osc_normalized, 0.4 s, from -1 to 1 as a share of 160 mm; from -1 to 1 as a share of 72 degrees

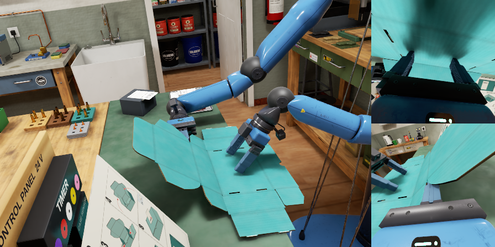R 648 -147 944, 18 97 -18, 98 -18 0, 0. L 532 -29 923, 61 -13 -78, 21 98 0, 90. Base. Camera 893 714 1493, -25 -85 -46, -94 33 -11

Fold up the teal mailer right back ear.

[-0.292, 0.074, 0.066, -0.041, 0.001, 0.150, 0.97, 0.000, 0.000, 0.000, 0.000, 0.000, 0.000, -0.92, 0.000, 0.000, 0.000]
